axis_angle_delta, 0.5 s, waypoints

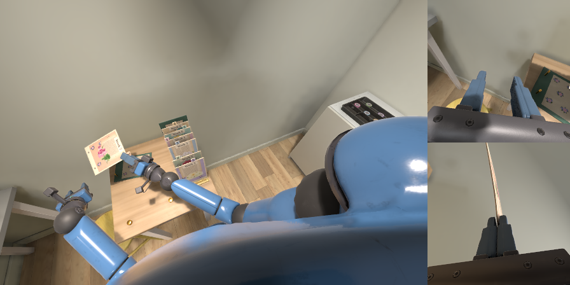R 534 208 1026, 74 67 10, -41 33 85, 6. L 499 442 939, 76 32 -56, 35 -94 -5, 42. Base. Camera 96 -25 1620, 52 -20 -83, -36 -93 0

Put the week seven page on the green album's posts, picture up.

right position: 1.0 -2.9 -13.1; rotation: 0.40 0.78 -0.49 26.7; gripper: 0.0
base: 0.0 0.0 0.0
